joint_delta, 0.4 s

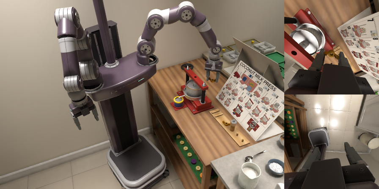R joints 31 -9 30 122 0 37 -31, 282 -319 1098, 1 0 -100, -1 -100 0, 78. L joints 51 24 42 82 1 30 67, 314 495 962, 1 0 -100, 88 48 1, 47. Torso joints 802. Base. Camera 1081 -462 1831, -68 38 -63, 56 82 -11

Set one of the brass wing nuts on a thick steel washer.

R500500500500500499499500 L644336526657490489276490
